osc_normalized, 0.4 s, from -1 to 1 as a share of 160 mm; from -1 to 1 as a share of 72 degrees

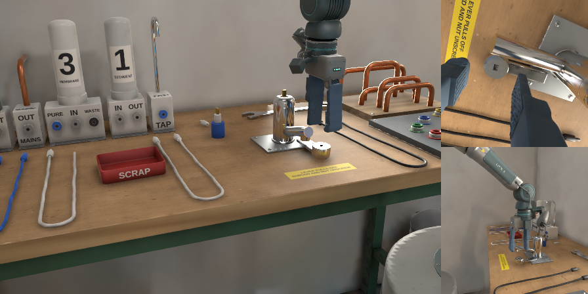R 457 111 78, 4 1 -100, 98 18 4, 54. Camera -399 479 360, 92 -16 -35, -19 -98 -3

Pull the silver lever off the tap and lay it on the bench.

[-0.025, 0.000, -0.257, 0.000, 0.000, 0.000, -0.21]
